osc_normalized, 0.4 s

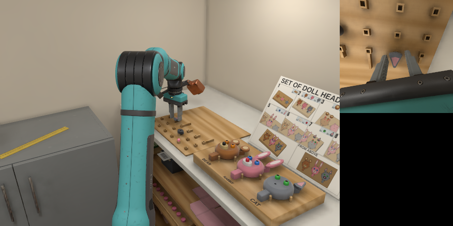R 426 656 35, 0 0 -100, -47 88 0, 38. Base. Camera -10 -617 666, 28 87 -41, 95 -32 -3

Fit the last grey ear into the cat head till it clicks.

[0.000, 0.003, 0.003, 0.000, 0.000, 0.000, 0.38, 0.000, 0.000, 0.000]
